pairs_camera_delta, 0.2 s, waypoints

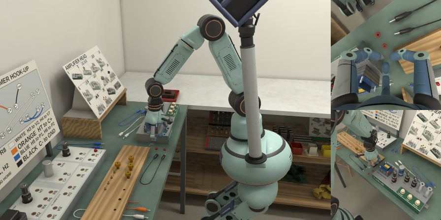R -46 131 1480, 1 91 42, -94 15 -31, 21, tips 0 -20 131, 15 9 131, -15 9 131. Base. Camera 1668, -1 -91 -42

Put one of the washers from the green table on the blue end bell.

position x=+1 y=+15 z=+7 rotation rx=+0.0 ry=+0.0 rz=+0.1 grip=+2 thumb thumb_x=+0 thumb_y=+0 thumb_z=+1 index index_x=+2 index_y=+1 index_z=+2 middle middle_x=-2 middle_y=+1 middle_z=+2 | base forward=+0 left=+0 turn_left=+0.0
